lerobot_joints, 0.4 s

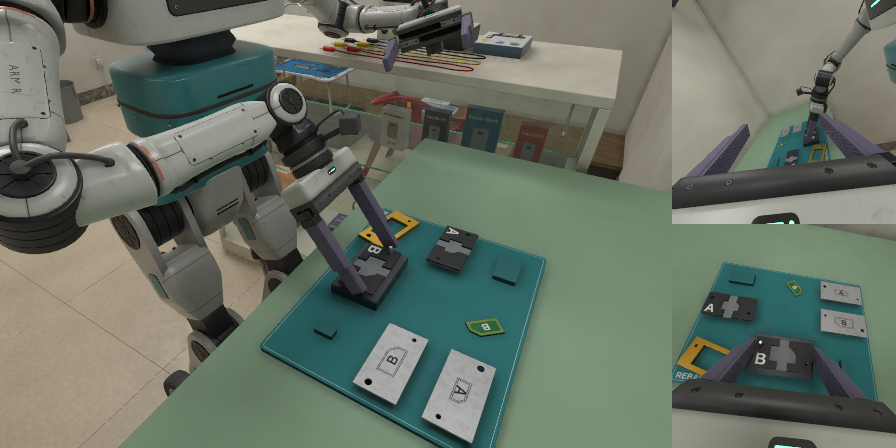R joints 57 30 -85 118 -157 86 80, 475 -63 42, 59 7 -80, 12 -99 0, 103. L joints -33 56 33 119 -37 60 -97, 373 243 269, 39 -92 -7, -87 -35 -34, 128. Torso joints 350. Base. Camera 714 -469 457, -49 64 -59, 80 60 -1
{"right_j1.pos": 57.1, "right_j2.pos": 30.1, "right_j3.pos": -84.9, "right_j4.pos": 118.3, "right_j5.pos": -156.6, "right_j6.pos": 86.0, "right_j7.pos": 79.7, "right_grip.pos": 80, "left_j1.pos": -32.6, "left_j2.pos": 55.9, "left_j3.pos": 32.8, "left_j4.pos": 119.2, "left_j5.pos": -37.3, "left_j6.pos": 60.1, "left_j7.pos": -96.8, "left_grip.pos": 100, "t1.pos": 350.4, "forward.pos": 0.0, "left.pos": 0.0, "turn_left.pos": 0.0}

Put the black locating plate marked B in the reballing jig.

{"right_j1.pos": 56.8, "right_j2.pos": 30.1, "right_j3.pos": -85.1, "right_j4.pos": 118.1, "right_j5.pos": -156.9, "right_j6.pos": 85.6, "right_j7.pos": 79.8, "right_grip.pos": 91, "left_j1.pos": -32.6, "left_j2.pos": 56.0, "left_j3.pos": 32.8, "left_j4.pos": 119.2, "left_j5.pos": -37.3, "left_j6.pos": 60.1, "left_j7.pos": -96.8, "left_grip.pos": 100, "t1.pos": 350.4, "forward.pos": 0.0, "left.pos": 0.0, "turn_left.pos": 0.0}
